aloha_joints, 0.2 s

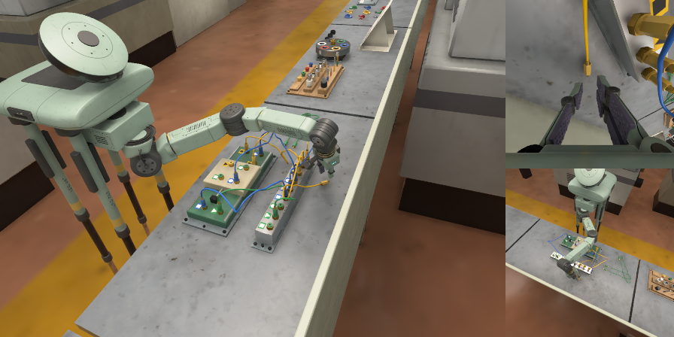R joints -43 104 89 59 101 105 116, 850 238 76, -2 39 -92, -78 57 26, 24. Torso joints 591. Base. Camera 1084 -712 893, -39 67 -63, 90 43 -9
[-0.756, 1.813, 1.553, 1.037, 1.757, 1.832, 2.017, 0.20, 0.591, 0.000, 0.000, 0.000]

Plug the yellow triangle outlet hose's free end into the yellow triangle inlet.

[-0.753, 1.803, 1.563, 1.039, 1.760, 1.828, 2.028, 0.20, 0.591, 0.000, 0.000, 0.000]
